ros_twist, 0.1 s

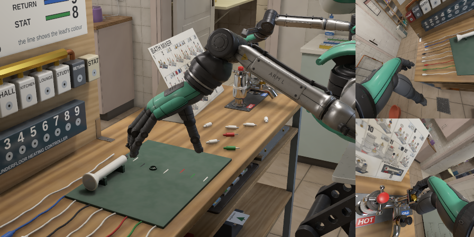R 555 -575 162, 0 -20 -98, 87 -48 10, 19, tips 14 30 124, 24 63 126, 5 64 125, -9 40 58, -21 40 53. L 312 493 274, 1 0 -100, -88 -47 -1, 96, tips 15 12 123, 21 -106 124, 4 -106 125, -13 -107 122, -28 -104 102. Base. Camera -101 1195 648, 45 -81 -36, -88 -48 0

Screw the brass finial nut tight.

right_twist: {linear: {x: 0.002, y: -0.005, z: 0.002}, angular: {x: 0.00, y: 0.00, z: 0.00}}
right_gripper: {position: 0.004}
right_thumb: {thumb_x: 0.008, thumb_y: 0.011, thumb_z: 0.001}
right_index: {index_x: 0.000, index_y: 0.000, index_z: 0.000}
right_middle: {middle_x: 0.000, middle_y: 0.000, middle_z: 0.000}
right_ring: {ring_x: 0.000, ring_y: 0.000, ring_z: 0.000}
right_little: {little_x: 0.000, little_y: 0.000, little_z: 0.000}
left_twist: {linear: {x: 0.000, y: 0.000, z: 0.000}, angular: {x: 0.00, y: 0.00, z: 0.00}}
left_gripper: {position: 0.096}
left_thumb: {thumb_x: 0.000, thumb_y: 0.000, thumb_z: 0.000}
left_index: {index_x: 0.000, index_y: 0.000, index_z: 0.000}
left_middle: {middle_x: 0.000, middle_y: 0.000, middle_z: 0.000}
left_ring: {ring_x: 0.000, ring_y: 0.000, ring_z: 0.000}
left_little: {little_x: 0.000, little_y: 0.000, little_z: 0.000}
cmd_vel: {linear: {x: 0.000, y: 0.000}, angular: {z: 0.00}}
